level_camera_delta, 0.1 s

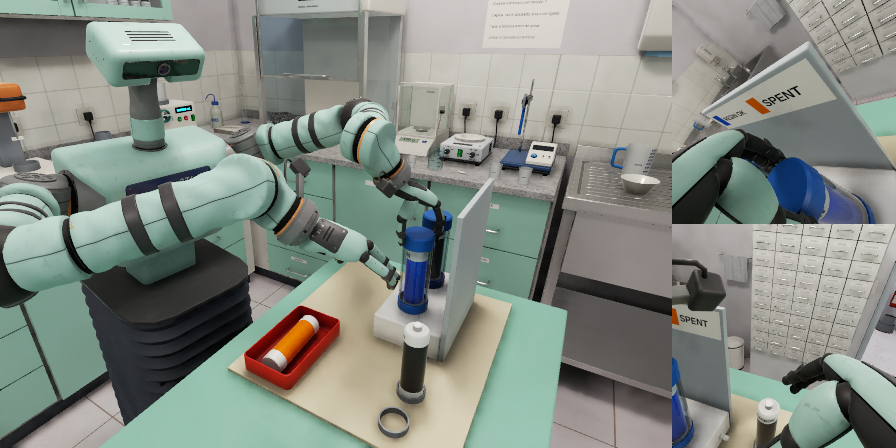R 41 298 497, 37 80 48, 80 0 -61, 79, tips 12 -7 104, 17 85 105, 3 85 105. L 146 321 638, 0 100 0, -96 0 -29, 50, tips 13 -8 105, 18 -71 105, 3 -71 105. Base. Camera 536, 0 42 91, 100 0 0

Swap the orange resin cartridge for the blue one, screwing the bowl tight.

R500500500500500500499t500500500i500500500m500500500 L500501500500529500485t502474495i499518498m501510499 B500500500
